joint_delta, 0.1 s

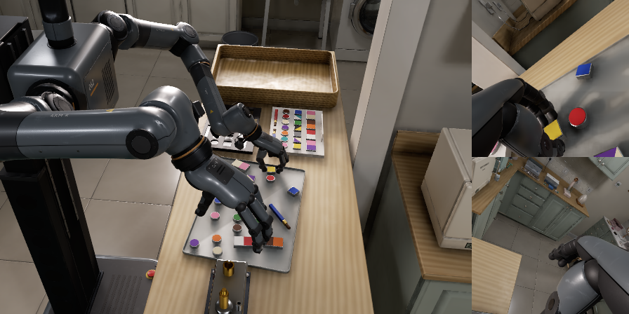R joints 40 123 -34 92 -71 63 -163, 503 -485 451, 0 0 -100, 94 -35 0, 96, tips 17 -13 122, 29 106 123, 6 107 125, -18 107 121. L joints 48 56 -83 103 15 -54 90, 591 159 22, 5 0 -100, -100 -4 -5, 29, tips 17 -25 124, 26 -70 125, 6 -71 124, -13 -40 66. Torso joints 695. Base. Camera 534 -1025 1033, -4 77 -63, 100 7 2

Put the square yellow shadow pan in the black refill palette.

R499499501499499501501500 L499499500497498502501495t500497500i500504500m500504500r500500499 B500500500
